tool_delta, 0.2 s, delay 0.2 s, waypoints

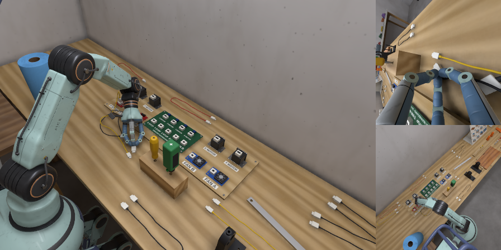R -197 797 723, 13 61 -78, -9 80 60, 1, tips 0 -7 145, 8 4 145, -9 4 145. Base. Camera 1679, 3 69 73, 100 -4 0

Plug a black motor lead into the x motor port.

R501504484500499499526t500486502i510507501m489508502 B500500500
